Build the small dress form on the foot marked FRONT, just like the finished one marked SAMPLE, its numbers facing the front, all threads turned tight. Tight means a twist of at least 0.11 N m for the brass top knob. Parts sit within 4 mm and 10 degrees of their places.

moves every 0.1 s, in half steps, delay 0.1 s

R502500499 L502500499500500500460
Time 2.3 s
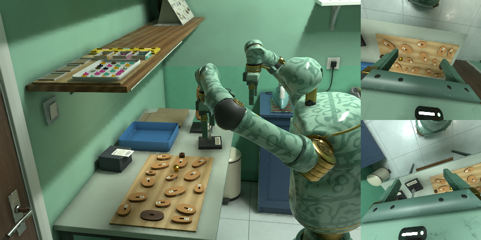C523 R572638630501600500471500404110e609615684 L519645567500600501471501404110e530601496

L492506493502510508500
L475518481503524521500
L454532464504544536500
L437544452504562549500
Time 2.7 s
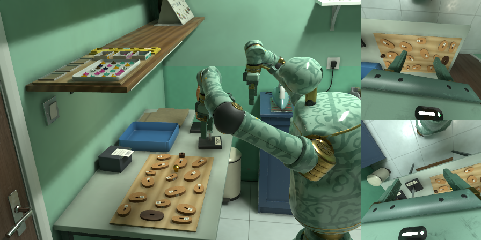C523 R573639630501600500471500404110e609615684 L515648565490600503460499408070e529603493

L426552442501572557500
L422554435496576562500
L423554431491578564500
L425550432484574565500
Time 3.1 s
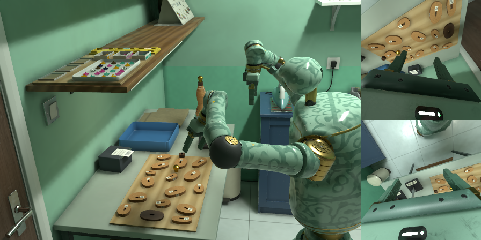C523 R572639630501600500471500404110e609615684 L500659552456588517425474440070e524621475

L432544433480566565500
L440540435476562567500
L448536434473560568500
L457534432469558570500
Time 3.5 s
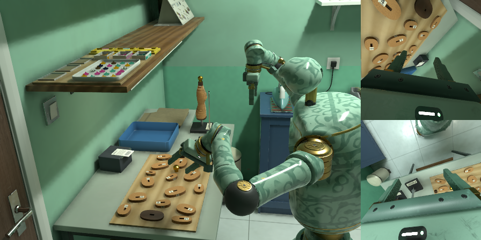C523 R572639630501600500471500404110e609615684 L486669539431564534428432484070e532644452

L469528431467556569500
L485524432464556568500
L503520428459558568500
L517516425457558567500
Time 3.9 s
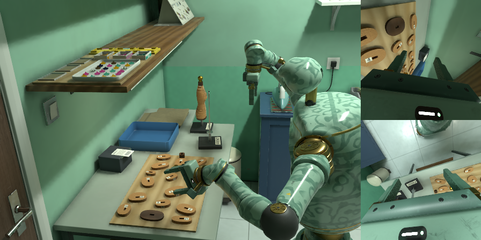C523 R572639630501600500471500404110e609615684 L480674524423538551472408526070e553650433

R500498500 L527512423453562564500
L535508421449564560500
L538504422445564557500
L540502421440566555500
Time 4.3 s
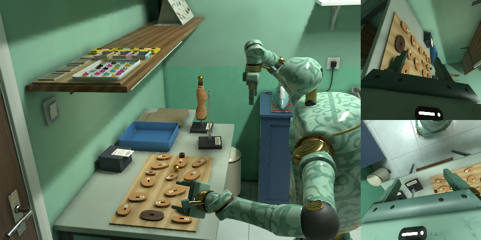C523 R572638630501600500471500404110e609615684 L486677508436527572531424556070e573643424

L541502423438564547500
L538502426437562539500
L531500439444552531500
L523500451453542522500
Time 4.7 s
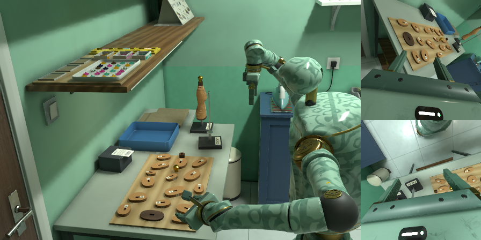C523 R572638630501600500471500404110e609615684 L495678492459544580576468556070e582635422

L512498470471526514500
L503496488
L500498500498502501500
hold
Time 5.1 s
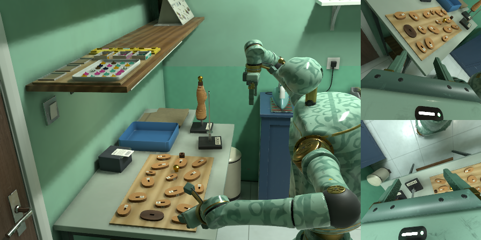C523 R572638630501600500471500404110e609615684 L497678486467555577586485548070e583632422

hold
L500498500500500500500 B502498497
B505493488
B510485476
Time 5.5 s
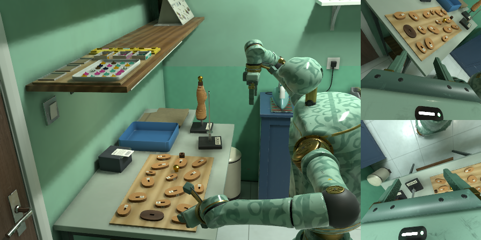C523 R573638630501600500471500404110e609615684 L497678488468555577587485547070e582632423

B515477465
B520471456
B523466448
B525463443
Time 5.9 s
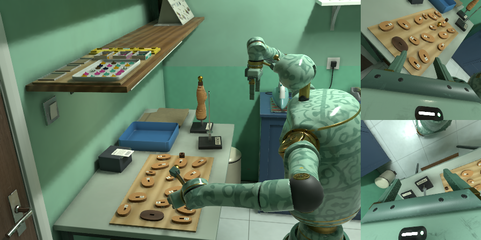C523 R578638649501600500460500408110e618615696 L487678515476555580591485538070e568632438

B525462442
B524462443
B523464446
B521468451
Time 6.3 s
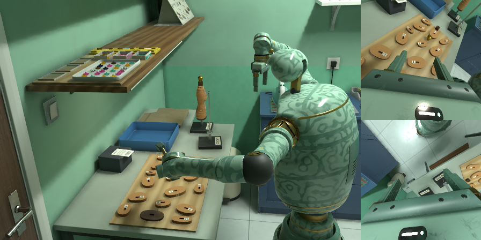C523 R591638676501600500446500416110e638615715 L479678559490555583596485522070e545632469

B518474459
B514480469
B509487481
hold
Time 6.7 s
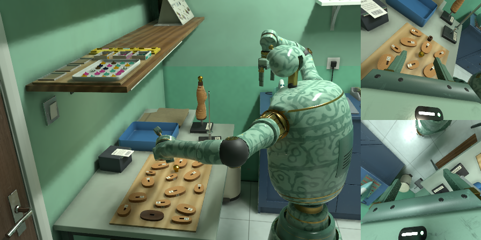C523 R602639692501600499437500423110e655615727 L477678588499555583598485511070e532632494

hold
hold
hold
hold
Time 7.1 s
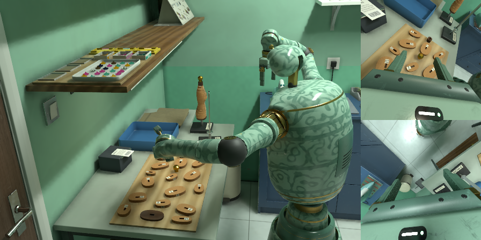C523 R602638692501600500436500423110e657615728 L477678589499555584598485511070e531632497

hold
hold
hold
hold
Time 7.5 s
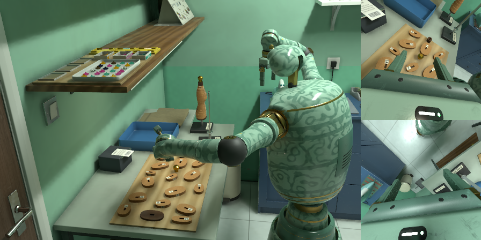C523 R602638692501600500436500423110e657615728 L477678589499555584598485511070e531632497

hold
R501494499 L501492499
R503480497e511474491 L501478499e501476499
R504462498501500501500e518452486 L501460499501500501500e501458499
R505448497e517440483 L503448497e501448499
R503446497e513442485 L504446498e501452499
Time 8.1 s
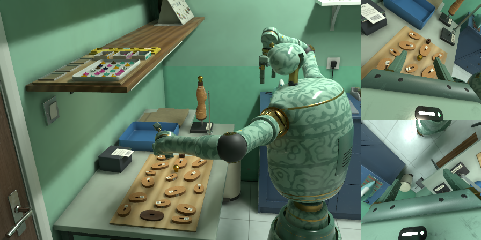C523 R602634692500600500436500423110e658610727 L477673589499555584598485511070e532628497

R500452500e510446485 L501452501e500458497
R499456501e511450488 L499456501e499460499
R500458500e509452490 L499458499e499462499
R499462501e508454491 L500462500e497464500
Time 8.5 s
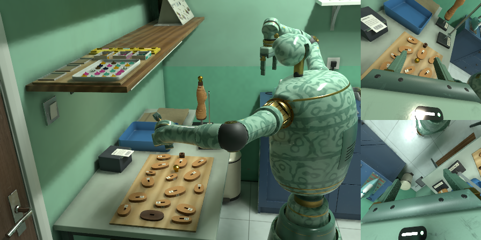C523 R603624692500600500436500423110e661598723 L478663589499554584598485511070e532618497

R497474503499500499500e508462494 L500476500e494468500
L499492501499500499500
R499500501
hold
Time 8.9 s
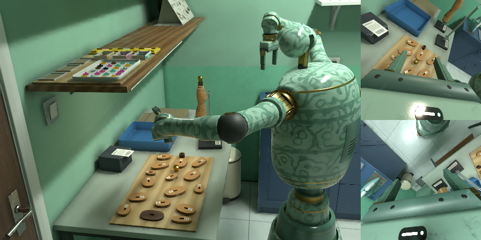C523 R602618692501600500436500423110e662590722 L477657589499555584598485511070e531612497

hold
hold
L501498499 E504500
E522499
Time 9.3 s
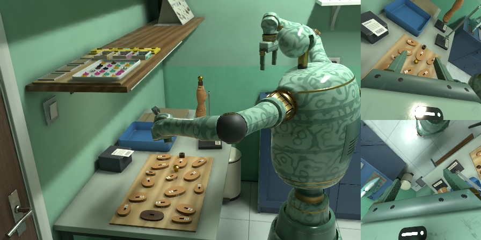C523 R602618692501600500436500423110e662591722 L477658590500555584598484511070e531612497

E548499
E568498
E567499
E547499
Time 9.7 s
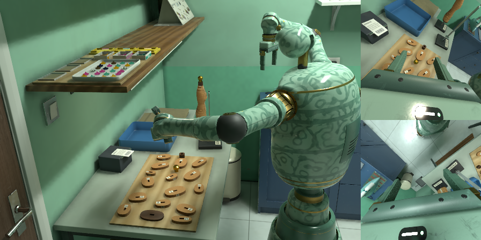C523 R602618692501600500436500423110e662591722 L477658589500555584598484511070e531612497

hold
hold
hold
hold
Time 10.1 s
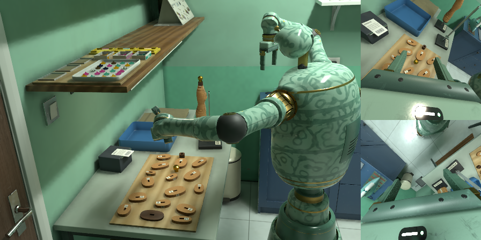C523 R602618692501600500436500423110e662591722 L477658589500555584598484511070e531612497

hold
hold
R499508510501514502500 L497504488495504512500
R495518524501530502500 L493512476491508524500
R494530541500552500500 L489518465485510523500
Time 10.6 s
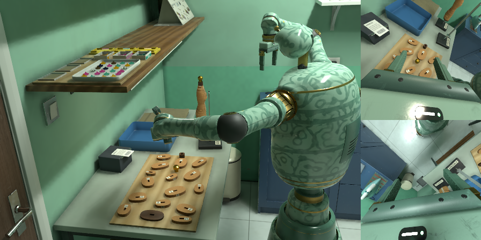C523 R602620694500600500431500427110e662591722 L477658588498557582599490509070e531612497

R493536555497570499492 L485526455483512515504
R493538567495582499500 L480536435482512508500
R496532572492586498485 L477548418480514502509
R502526575492588498500 L477554405478516499500
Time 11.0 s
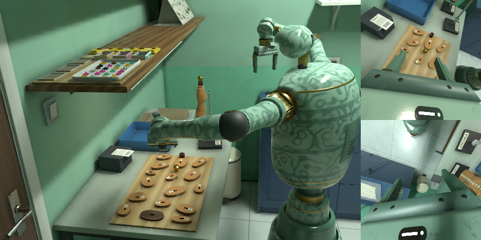C523 R600627706501600497404500471094e665597724 L473665577498566575600501501083e532611496

R503522577491590501491 L475558399477516500509
R507518579492590502500 L474558397478516502500
R509512583490590503491 L476560396478516502508
R512508583491588505500 L476560396478514502500
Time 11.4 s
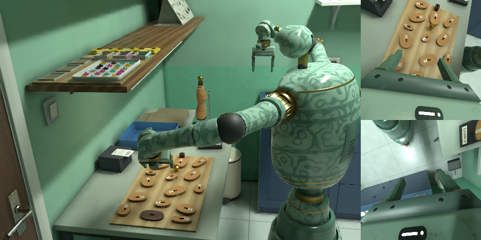C523 R601631722496599490406500535076e669604726 L468677556506576564599501489100e530613497

R512508583492588507494 L477560398480514502500
R513508585495590508500 L480560403480514502500
R513506585496588509500 L483560412483512503500
R512504576493578509500 L487558438488508503500
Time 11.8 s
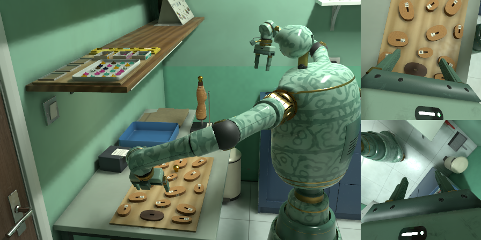C523 R603633740485598490447500585069e674609726 L463689535511584553598500480100e526619500

R511504563491564508500 L492554463494504501503
R510504545489548504500 L497552483496502500500
R507502528488532503500 L499548494
R504500514491518501500 L500532500
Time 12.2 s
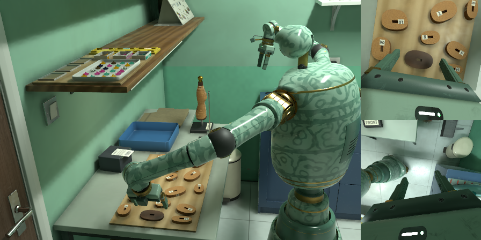C523 R605634752477597490486507599069e676612726 L461701528512587549597500477103e523627502

L500514500
R500500500500500500500
hold
hold
L502516499
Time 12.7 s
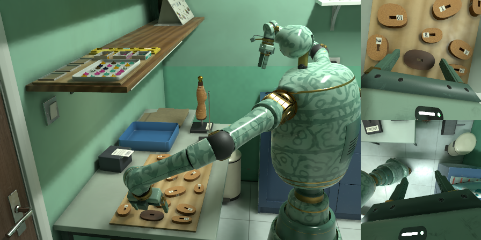C523 R605634753476596489491510599069e675612726 L461704528511587548597500477103e522630503

L501530497500502500500
L500528500
L500514500500500500483
L502504499500500500500
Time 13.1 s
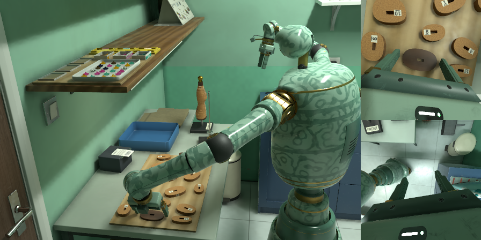C523 R605634753476596489491509599069e675612726 L461708528512587548597500476103e522633504

hold
L500500500
L500496500
L500476500500500500496
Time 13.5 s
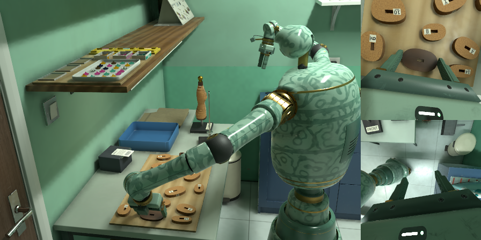C523 R605634753476596489491509599069e675612726 L461709528512587548597500476090e522633505

L498450501
L500424512
L502410527498500501500
L505410555
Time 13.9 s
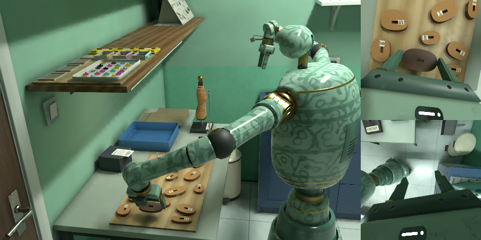C523 R605634753476596489491509599069e675612726 L461697530512587548597500476089e523628503

L506420582498500501500
L515430600500498500500
L522436608502494499500
L532442609506488499500
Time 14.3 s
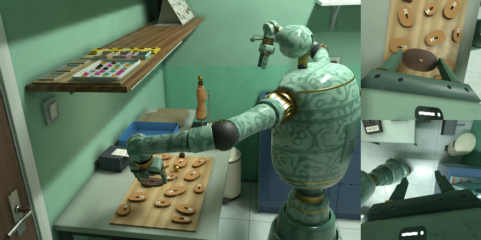C523 R605634753476596489491509599069e675612726 L464681547511588546597500477089e525620500

L539448609511484498500
L546452610518482499500
L550454610524482497500
L554456608528482497500
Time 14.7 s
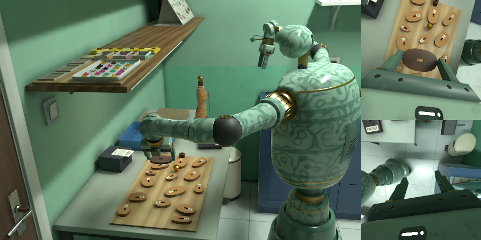C523 R605634753476596489491509599069e675612726 L472671570506584554599501488089e527616499

L556456607531482498500
L560454606534484499500
L559454604534486499500
L559454604530486499500
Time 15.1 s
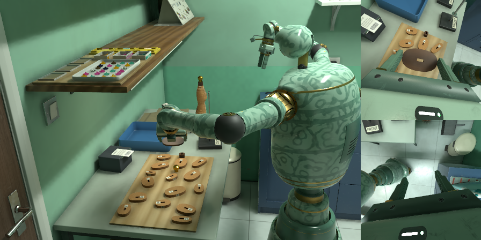C523 R605634753476596489491509599069e675612726 L484661592500571571600501500089e530613497

L557454605523488500500
L558452607516488500500
L557452608507486500500
L553454606497480499500e419616592
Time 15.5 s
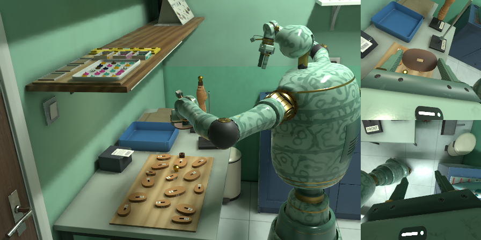C523 R605634753476596489491509599069e675612726 L496652614493561579600500509089e525618500

L546456603490470499500e408598640
L552456604484460496500e404552684
L558456603480450493500e415494715
L564456601476440491500e438432731
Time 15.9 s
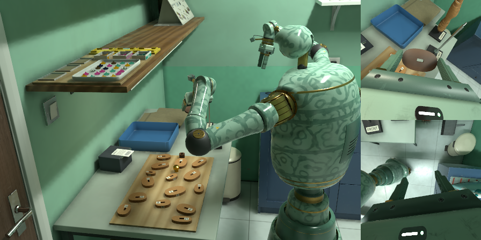C523 R605634753476596489491509599069e675612726 L507643635478568570595499531089e507638527

L568458597474434487500e477376725
L574460594477426485500e519338707
L576462590482418485500e560332685
L574466582487416487500e590354658
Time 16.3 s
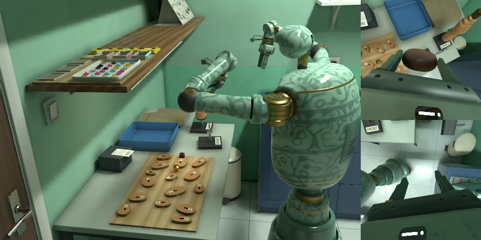C523 R605635753476596489491509599069e675612726 L522636655457581541568500573089e501616573

L571470577493416488500e612378636
L560480562498428489500e606420605
L547488549500442493500e588452576
L527508530502464496500e555480546
